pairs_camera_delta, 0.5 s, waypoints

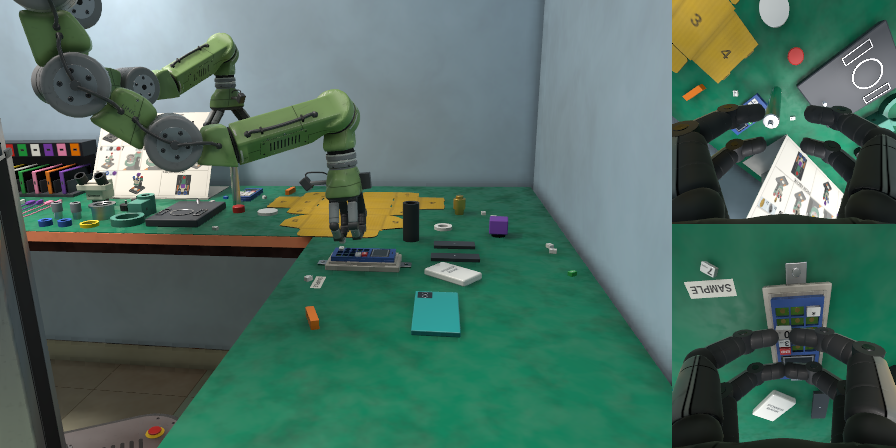R 31 32 1136, 12 96 24, 22 -26 94, 9, tips 18 -12 131, 18 13 131, -18 6 129, -18 -6 129. L -308 -243 1639, 4 96 27, -77 20 -61, 34, tips 18 25 130, 18 -25 131, -18 -25 130, -18 25 131. Base. Camera 398, -3 -96 -27

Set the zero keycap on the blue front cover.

R: position x=-5 y=+11 z=+23 rotation rx=+0.3 ry=-2.5 rz=-0.5 grip=-9 thumb thumb_x=+0 thumb_y=+5 thumb_z=-2 index index_x=+0 index_y=-7 index_z=-3 middle middle_x=+0 middle_y=-3 middle_z=-2 ring ring_x=+0 ring_y=+3 ring_z=-2 | L: position x=+0 y=+0 z=+0 grip=-1 thumb thumb_x=+0 thumb_y=+0 thumb_z=+0 index index_x=+0 index_y=+0 index_z=+0 middle middle_x=+0 middle_y=+0 middle_z=+0 ring ring_x=+0 ring_y=+0 ring_z=+0 | base forward=+0 left=+0 turn_left=+0.0
